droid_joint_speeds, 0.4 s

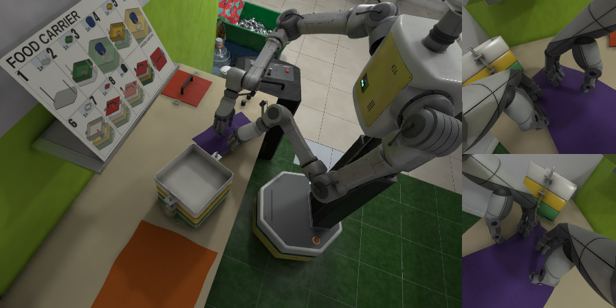R joints 46 45 -76 100 66 -33 2, 562 -81 849, -14 10 -99, 47 88 3, 49, tips 13 18 134, 25 83 135, 6 83 135, -12 84 132. L joints 12 2 -55 95 -28 -90 90, 505 -17 850, 12 -13 -98, -86 -51 -3, 49, tips 13 -18 135, 25 -83 136, 7 -83 135, -11 -83 132. Torso joints 862. Base. Camera 614 695 1817, -7 -55 -83, -99 -8 14

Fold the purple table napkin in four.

[-0.02, -0.05, -0.02, -0.09, 0.03, 0.04, -0.07, 0.53, 0.000, 0.000, 0.000, 0.000, 0.000, 0.000, 0.000, 0.000, 0.000, 0.000, 0.000, 0.000, -0.02, 0.01, 0.00, -0.08, 0.00, 0.10, 0.04, 0.53, 0.001, -0.001, -0.002, 0.000, 0.000, 0.000, 0.000, 0.000, 0.000, 0.000, 0.000, 0.000, 0.000, 0.000, 0.000, 0.000]
